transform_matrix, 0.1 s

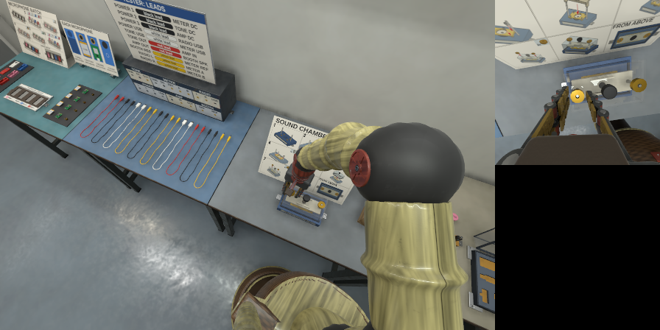R 412 294 118, 0 0 -100, 11 -99 0, 37. Base. Camera 28 236 986, 38 29 -88, 61 -79 0
matrix: 0.994 0.105 0.004 0.412 0.105 -0.994 -0.002 0.294 0.004 0.002 -1.000 0.118; gripper: 0.037
base: 0.000 0.000 0.000

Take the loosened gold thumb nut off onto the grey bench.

matrix: 0.934 -0.358 -0.002 0.412 -0.358 -0.934 0.004 0.295 -0.003 -0.003 -1.000 0.119
